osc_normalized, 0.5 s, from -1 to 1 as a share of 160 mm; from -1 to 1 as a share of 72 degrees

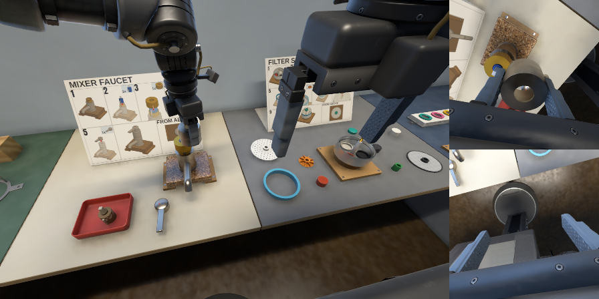R 268 -169 393, 0 0 -100, 0 -100 0, 110. L 521 -2 216, 0 0 -100, -96 -29 0, 57. Base. Camera 129 -16 540, 69 -14 -71, -20 -98 0

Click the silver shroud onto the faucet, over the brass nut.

[0.000, 0.000, 0.000, 0.000, 0.000, 0.000, -1.00, 0.209, 0.133, -0.055, 0.000, 0.000, 0.000, 0.15, 0.000, 0.000, 0.000]
